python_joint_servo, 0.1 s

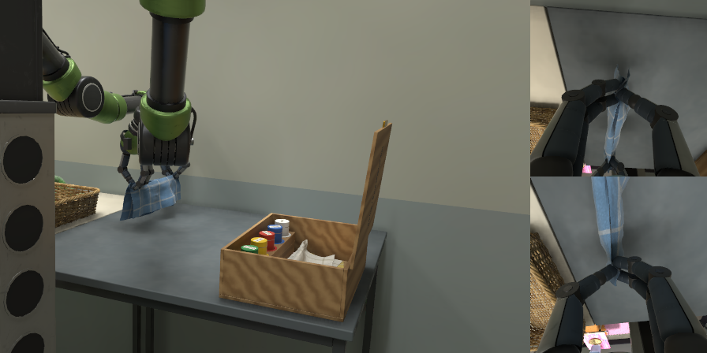R joints -36 23 84 30 -82 127, 536 150 922, 0 -2 -100, 1 -100 2, 0, tips 0 -10 142, 12 2 144, -12 2 145. L joints 0 41 54 39 -93 93, 734 154 919, -1 2 -100, 1 -100 -2, 0, tips 0 6 141, 12 -7 145, -12 -5 145. Torso joints 680. Base. Camera -559 -640 1200, 92 35 -18, 36 -93 5
right.servo_j([-0.623, 0.404, 1.470, 0.528, -1.438, 2.224])
right.gripper.move(0.000)
right.move_thumb(0.000, -0.010, 0.142)
right.move_index(0.012, 0.002, 0.144)
right.move_middle(-0.012, 0.002, 0.145)
left.servo_j([-0.003, 0.723, 0.943, 0.678, -1.619, 1.626])
left.gripper.move(0.000)
left.move_thumb(0.000, 0.006, 0.141)
left.move_index(0.012, -0.007, 0.145)
left.move_middle(-0.012, -0.005, 0.145)
torso.move(0.680)
base.move(0.000, 0.000, 0.000)

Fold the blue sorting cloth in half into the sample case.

right.servo_j([-0.625, 0.402, 1.484, 0.527, -1.448, 2.230])
right.move_thumb(0.000, 0.005, 0.134)
right.move_index(0.012, -0.010, 0.137)
right.move_middle(-0.012, -0.012, 0.137)
left.servo_j([-0.002, 0.720, 0.966, 0.682, -1.627, 1.631])
left.move_thumb(0.000, -0.007, 0.134)
left.move_index(0.012, 0.008, 0.137)
left.move_middle(-0.012, 0.008, 0.138)
torso.move(0.703)
